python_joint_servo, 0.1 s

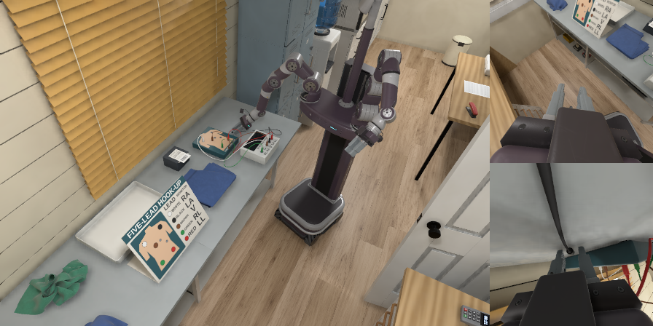R joints 62 51 81 38 141 43 8, 354 -538 799, 68 -37 -63, 48 88 0, 28. L joints 40 2 -2 128 65 41 -121, 429 325 1255, 70 -18 -69, -45 -86 -24, 28. Torso joints 810. Base. Camera 1555 780 2253, -50 -50 -70, -73 68 4
right.servo_j([1.082, 0.894, 1.409, 0.657, 2.454, 0.742, 0.146])
right.gripper.move(0.028)
left.servo_j([0.697, 0.042, -0.035, 2.234, 1.134, 0.710, -2.113])
left.gripper.move(0.028)
torso.move(0.810)
base.move(0.000, 0.000, 0.000)

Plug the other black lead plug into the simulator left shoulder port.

right.gripper.move(0.000)
